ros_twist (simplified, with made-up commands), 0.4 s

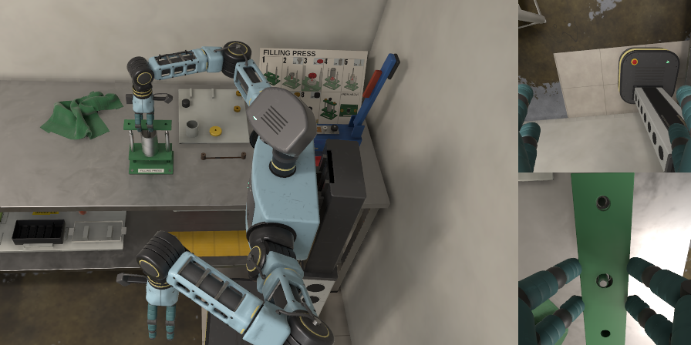R 466 -371 209, 0 0 -100, -9 100 0, 34, tips 19 -25 130, 19 25 131, -19 25 131, -19 -25 131. L 303 341 391, 0 0 -100, -1 -100 0, 112, tips 19 66 131, 19 -66 131, -19 -66 131, -19 66 131. Base. Camera 203 808 1450, -7 -63 -78, -99 -1 10

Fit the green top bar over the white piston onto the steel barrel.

right_twist: {linear: {x: -0.003, y: -0.001, z: -0.012}, angular: {x: 0.00, y: 0.00, z: 0.00}}
right_gripper: {position: 0.019}
right_thumb: {thumb_x: 0.000, thumb_y: 0.000, thumb_z: 0.000}
right_index: {index_x: 0.000, index_y: 0.000, index_z: 0.000}
right_middle: {middle_x: 0.000, middle_y: 0.000, middle_z: 0.000}
right_ring: {ring_x: 0.000, ring_y: 0.000, ring_z: 0.000}
left_twist: {linear: {x: 0.000, y: 0.000, z: 0.000}, angular: {x: 0.00, y: 0.00, z: 0.00}}
left_gripper: {position: 0.112}
left_thumb: {thumb_x: 0.000, thumb_y: 0.000, thumb_z: 0.000}
left_index: {index_x: 0.000, index_y: 0.000, index_z: 0.000}
left_middle: {middle_x: 0.000, middle_y: 0.000, middle_z: 0.000}
left_ring: {ring_x: 0.000, ring_y: 0.000, ring_z: 0.000}
cmd_vel: {linear: {x: 0.000, y: 0.000}, angular: {z: 0.000}}
